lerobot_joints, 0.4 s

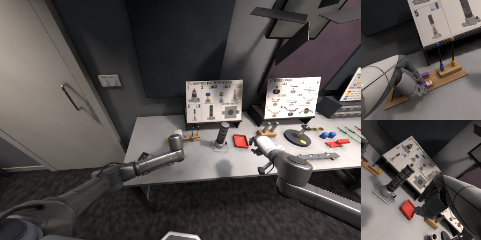R joints 12 73 -47 128 -15 -48 76, 563 -329 182, 48 -8 -88, 86 23 45, 7, tips 16 34 135, 17 66 135, 6 47 81, -11 44 72. L joints 35 21 -58 84 -8 -63 96, 706 49 26, 27 -23 -94, -93 -31 -19, 3, tips 16 -33 135, 18 -58 136, 7 -47 71, -11 -45 63. Torso joints 801. Base. Camera 139 7 708, 75 8 -66, 11 -99 0
{"right_j1.pos": 11.9, "right_j2.pos": 72.7, "right_j3.pos": -47.3, "right_j4.pos": 128.0, "right_j5.pos": -15.4, "right_j6.pos": -48.3, "right_j7.pos": 76.2, "right_grip.pos": 7, "right_thumb_x.pos": 15.7, "right_thumb_y.pos": 33.5, "right_thumb_z.pos": 134.5, "right_index_x.pos": 16.7, "right_index_y.pos": 66.3, "right_index_z.pos": 135.2, "right_middle_x.pos": 6.2, "right_middle_y.pos": 47.3, "right_middle_z.pos": 80.6, "right_ring_x.pos": -10.8, "right_ring_y.pos": 43.7, "right_ring_z.pos": 71.6, "left_j1.pos": 34.8, "left_j2.pos": 20.9, "left_j3.pos": -58.4, "left_j4.pos": 83.5, "left_j5.pos": -7.9, "left_j6.pos": -62.5, "left_j7.pos": 96.1, "left_grip.pos": 3, "left_thumb_x.pos": 15.7, "left_thumb_y.pos": -33.4, "left_thumb_z.pos": 134.6, "left_index_x.pos": 17.5, "left_index_y.pos": -58.3, "left_index_z.pos": 135.8, "left_middle_x.pos": 6.7, "left_middle_y.pos": -47.2, "left_middle_z.pos": 71.5, "left_ring_x.pos": -10.9, "left_ring_y.pos": -45.0, "left_ring_z.pos": 62.6, "t1.pos": 800.6, "forward.pos": 0.0, "left.pos": 0.0, "turn_left.pos": 0.0}

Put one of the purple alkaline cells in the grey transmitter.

{"right_j1.pos": 11.9, "right_j2.pos": 72.7, "right_j3.pos": -47.3, "right_j4.pos": 128.1, "right_j5.pos": -15.5, "right_j6.pos": -48.4, "right_j7.pos": 76.2, "right_grip.pos": 7, "right_thumb_x.pos": 15.9, "right_thumb_y.pos": 33.6, "right_thumb_z.pos": 134.6, "right_index_x.pos": 16.3, "right_index_y.pos": 67.2, "right_index_z.pos": 135.3, "right_middle_x.pos": 6.4, "right_middle_y.pos": 46.8, "right_middle_z.pos": 80.5, "right_ring_x.pos": -11.1, "right_ring_y.pos": 43.8, "right_ring_z.pos": 70.9, "left_j1.pos": 35.5, "left_j2.pos": 25.0, "left_j3.pos": -58.0, "left_j4.pos": 89.2, "left_j5.pos": -2.2, "left_j6.pos": -60.7, "left_j7.pos": 90.4, "left_grip.pos": 0, "left_thumb_x.pos": 16.7, "left_thumb_y.pos": -41.4, "left_thumb_z.pos": 132.6, "left_index_x.pos": 18.5, "left_index_y.pos": -51.3, "left_index_z.pos": 133.8, "left_middle_x.pos": 6.8, "left_middle_y.pos": -48.2, "left_middle_z.pos": 70.5, "left_ring_x.pos": -10.9, "left_ring_y.pos": -45.5, "left_ring_z.pos": 63.1, "t1.pos": 800.7, "forward.pos": 0.2, "left.pos": -0.1, "turn_left.pos": 0.0}
